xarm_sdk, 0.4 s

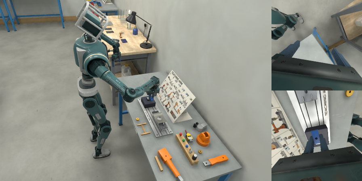R 491 -249 896, 0 12 -99, -100 -5 0, 20. L 301 344 932, 0 0 -100, 71 70 0, 110. Base. Camera -34 -1388 1956, 25 74 -62, 96 -28 5
right.set_servo_cartesian([490.6, -249.3, 895.8, -179.9, 7.0, -87.1])
right.set_gripper_position(151)
left.set_servo_cartesian([300.6, 344.0, 932.1, 179.9, 0.3, 134.8])
left.set_gripper_position(850)
base.move(0.0, 0.0, 0.0)

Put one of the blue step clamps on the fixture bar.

right.set_servo_cartesian([496.7, -354.7, 897.2, -179.9, 0.5, -87.6])
right.set_gripper_position(0)
base.move(0.1, 0.1, 0.0)
